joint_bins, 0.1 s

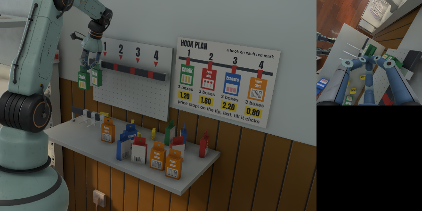R joints -16 12 90 19 67 9, 456 214 294, -1 35 -94, 100 0 -1, 0, tips 0 -9 147, 6 4 146, -7 3 146. Torso joints 280. Base. Camera -575 -799 626, 81 48 -34, 53 -85 6

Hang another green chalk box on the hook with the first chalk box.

130 130 126 131 129 125 0 128 128 128 128 128 128 128 128 128 128 128 128 128
